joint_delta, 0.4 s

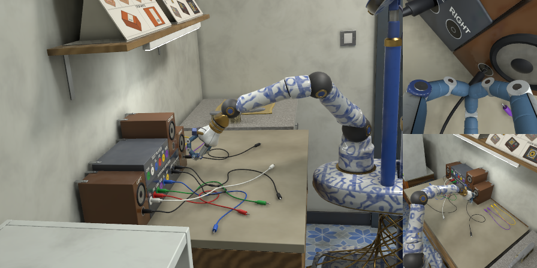R joints -66 43 -53 81 34 31 72, 656 321 53, 65 11 -75, 41 -89 22, 1, tips 0 -9 133, 5 3 130, -8 7 133. Torso joints 382. Base. Camera -4 1901 687, 35 -89 -30, -94 -34 -8

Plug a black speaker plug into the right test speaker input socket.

R510507503484502506501499t500509493i492495494m512490490 B500500500
